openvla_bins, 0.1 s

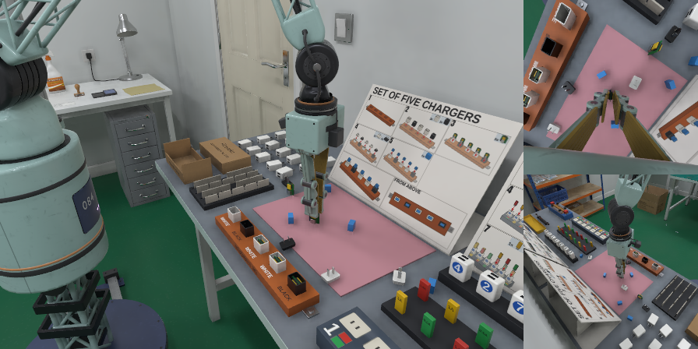R 127 75 916, 5 89 45, 61 -38 69, 13. Base. Camera 536, -5 -89 -45

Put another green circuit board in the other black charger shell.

126 122 124 128 131 130 0 128 128 128
